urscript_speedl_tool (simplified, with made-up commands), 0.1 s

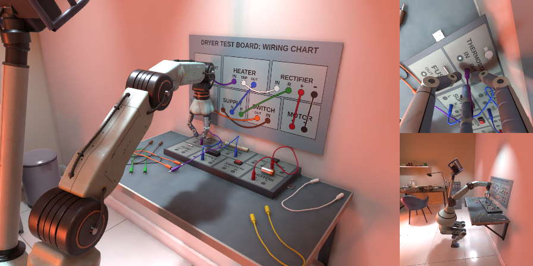R 11 431 1096, 0 100 0, 99 0 -12, 22, tips 0 -19 147, 17 10 146, -16 9 146. Base. Camera 505, 0 36 93, 100 -1 0

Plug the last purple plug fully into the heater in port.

speedl(in_tool([-0.013, 0.002, -0.111, 0.00, 0.00, 0.00]), a=5)
rq_move(215)
set_thumb([0.000, 0.000, 0.000])
set_index([0.000, 0.000, 0.000])
set_middle([0.000, 0.000, 0.000])
set_base([0.000, 0.000, 0.00])
